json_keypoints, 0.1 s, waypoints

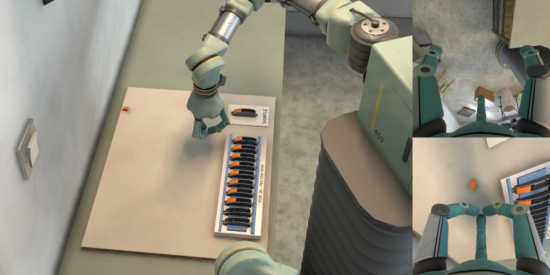R 350 -428 879, -1 -2 -100, -25 97 -2, 7, tips 0 -13 132, 10 6 132, -9 5 131. L 522 291 1106, 0 0 -100, 0 -100 0, 142, tips 0 82 147, 71 -41 147, -71 -41 147. Base. Camera 722 750 2113, -21 -67 -71, -95 31 -1
{"right": {"points": [351.4, -425.6, 999.5, 353.9, -441.3, 879.7, 347.0, -415.0, 879.2], "thumb": [0.0, -12.6, 131.6], "index": [10.0, 5.8, 132.0], "middle": [-9.3, 5.3, 131.4]}, "left": {"points": [522.0, 291.4, 1226.1, 521.9, 210.4, 1106.0, 521.9, 372.5, 1106.1], "thumb": [0.0, 82.0, 146.6], "index": [71.1, -41.0, 146.5], "middle": [-71.1, -41.0, 146.5]}, "base": [0.0, 0.0, 0.000]}

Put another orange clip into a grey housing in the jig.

{"right": {"points": [349.5, -448.4, 1001.0, 351.2, -468.1, 881.1, 347.2, -429.9, 880.9], "thumb": [0.0, -17.1, 132.7], "index": [14.8, 8.5, 132.9], "middle": [-15.3, 9.3, 132.4]}, "left": {"points": [522.2, 291.4, 1225.9, 521.9, 210.3, 1106.0, 521.9, 372.4, 1105.8]}, "base": [0.5, 0.1, 0.001]}
